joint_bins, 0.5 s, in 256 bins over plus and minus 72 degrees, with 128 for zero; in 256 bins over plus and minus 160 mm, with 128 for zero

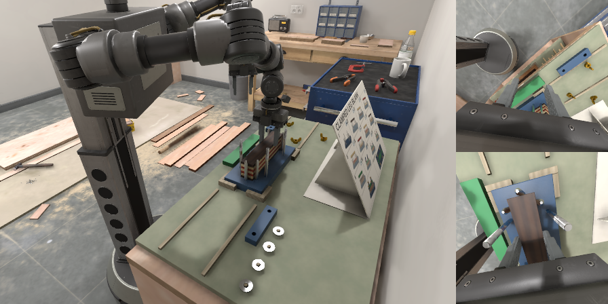R joints 100 -3 -117 84 -64 12 -68, 523 -6 115, 1 0 -100, 91 -42 0, 44. L joints 115 32 -112 132 -70 10 109, 409 212 216, 0 0 -100, 98 20 0, 53. Torso joints 779. Base. Camera 498 -843 600, -12 83 -54, 99 13 -2

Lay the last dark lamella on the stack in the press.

128 128 128 128 128 128 128 135 128 128 128 128 128 128 128 123 128 128 128 128
